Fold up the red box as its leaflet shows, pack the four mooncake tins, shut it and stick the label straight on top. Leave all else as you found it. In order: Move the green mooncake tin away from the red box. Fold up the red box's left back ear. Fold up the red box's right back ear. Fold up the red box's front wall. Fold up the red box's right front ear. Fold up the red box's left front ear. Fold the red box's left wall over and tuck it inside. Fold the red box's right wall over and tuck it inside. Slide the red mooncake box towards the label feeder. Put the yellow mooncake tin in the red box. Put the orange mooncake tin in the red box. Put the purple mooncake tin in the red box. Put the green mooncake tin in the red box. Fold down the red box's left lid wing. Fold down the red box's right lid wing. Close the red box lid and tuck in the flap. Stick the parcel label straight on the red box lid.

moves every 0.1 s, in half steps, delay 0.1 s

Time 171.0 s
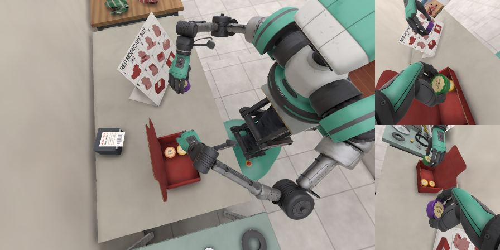C566 R492655370501600501465501406050t515517624i521583625m504582625r487576622l472578610e539649453 L499668302495600498538500408049t515484624i522419625m504421625r488425622l472424609e578653252

B516539475
B514533478
B512528482
B509521486
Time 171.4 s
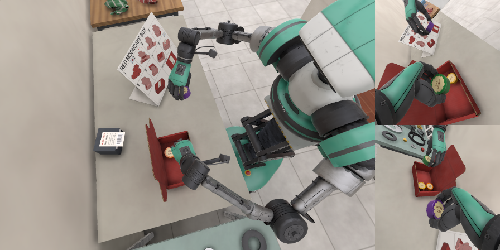C566 R492655361501600501458501409050t515517624i521583625m504582625r487576622l472578610e545649441 L495668293495600498532500405049t515484624i522419625m504421625r488425622l472424609e570653237

B506516490
B504510494
hold
hold
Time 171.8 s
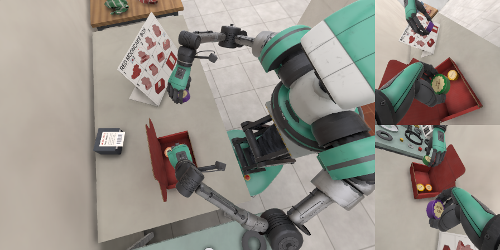C566 R491655358501600501455501411050t515517624i521583625m504582625r487576622l472578610e547649435 L492668289495600498529500404049t515484624i522419625m504421625r488425622l472424609e566653231

hold
hold
hold
hold
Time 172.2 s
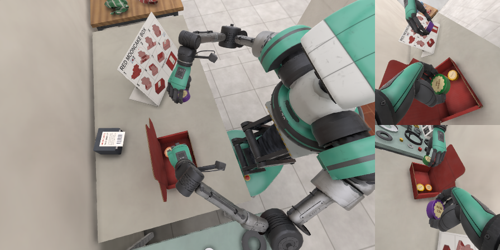C566 R491655358501600500455501411050t515517624i521583625m504582625r487576622l472578610e547649435 L492668290495600498529499404049t515484624i522419625m504421625r488425622l472424609e565653231

hold
Lt503481496
hold
hold
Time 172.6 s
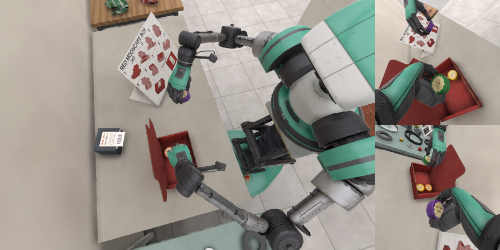C566 R491655358501600501455501411050t515517624i521583625m504582625r487576622l472578610e547649435 L492668289495600498529500404049t515484624i522419625m504421625r488425622l472424609e565653231

L501508498
L503538500
L504574498
L506596499500498500500
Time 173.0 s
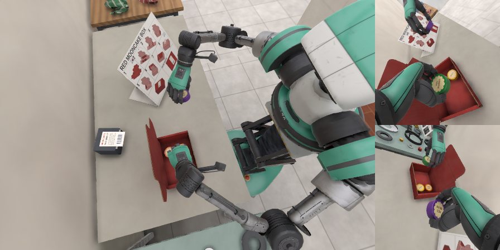C566 R491655358501600501455501411050t515517624i521583625m504582625r487576622l472578610e547649435 L492670289495600498529500404049t516483624i521418625m504421625r488425622l472424609e566655231

L504598498t500481497
L504596498
L504594498
L503588500
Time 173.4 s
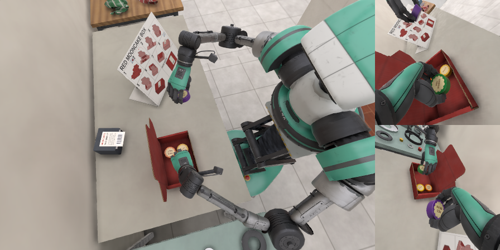C566 R491655358501600501455501411050t515517624i521583625m504582625r487576622l472578610e547649435 L493689289495600498529500404049t515484624i521419625m504421625r488425622l472424609e572662231

L503580500
L500566500
L500552500t501485498i499511499m500504500
L502530501t500495500i500504500m500501500
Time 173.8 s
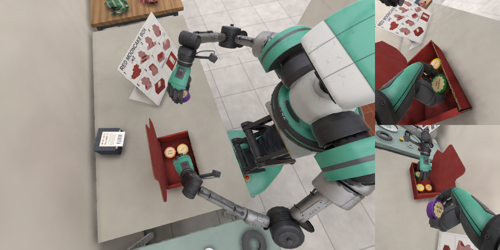C566 R491655358501600501455501411050t515517624i521583625m504582625r487576622l472578610e547649435 L494705289495600498529500404049t515484624i521419625m504421625r488425622l472424609e576667233

Lt500501500i500499500m500499500r500499500l500499500
Lt500501500i500499500r500498500l500498500
L500500500t500501500i500498500m500498500r500497500l500497500
Lt500502500i500498500m500497500r500497500l500497500
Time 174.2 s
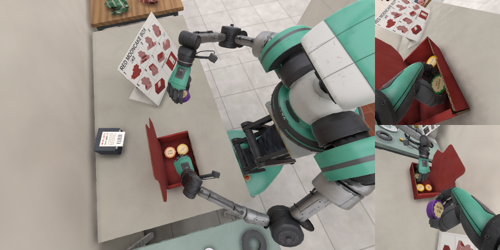C566 R491655358501600501455501411050t515517624i521583625m504582625r487576622l472578610e547649435 L494709289495600498529500404052t515486625i522417625m504420625r488425622l472423609e576668233

Lt500507500i500494500m500494500r500493500l500493500
Lt500509500i500493500m500493500r500488500l501491500
Li499496500r500490500l501493500
Li499500500
